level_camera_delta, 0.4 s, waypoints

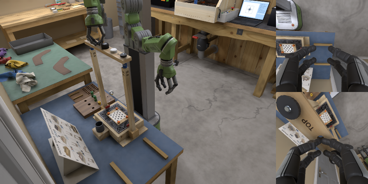R -250 404 1018, 3 97 -25, 99 0 12, 0, tips 18 -8 143, 18 6 142, -18 10 145, -18 -11 145. L 111 602 826, 0 100 0, 66 0 -75, 30, tips 18 23 147, 18 -23 147, -18 -23 147, -18 23 146. Base. Camera 1663, -4 60 80, 100 6 0

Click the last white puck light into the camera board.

R500500500500501500528t500485506i500517507m500507502r500494502 L501501499500500500499t500500500i500500500m500500500r500500500 B500500500
